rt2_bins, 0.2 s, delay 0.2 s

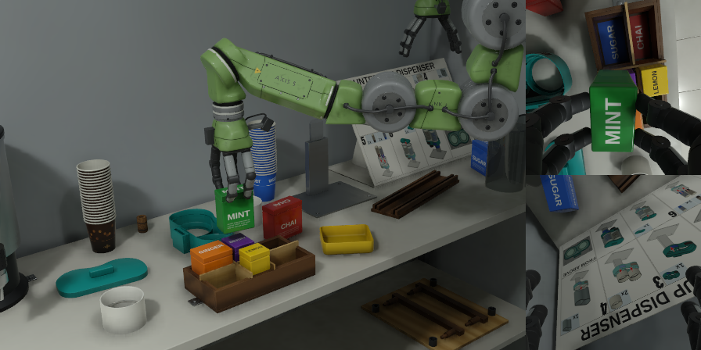R 654 -265 323, 0 0 -100, 46 89 0, 126, tips 18 -74 147, 18 74 147, -18 74 147, -18 -74 147. L 412 547 192, 0 -1 -100, -98 20 -1, 34, tips 19 25 146, 18 -26 146, -18 -25 146, -18 25 146. Base. Camera -715 1246 718, 77 -53 -35, -58 -82 -4

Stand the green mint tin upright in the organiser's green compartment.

0 128 128 128 128 128 128 0 128 128 128 128 128 128 128 128 128 128 128 128 112 145 123 128 129 140 215 128 128 128 128 128 128 128 128 128 128 128 128 128 128 128
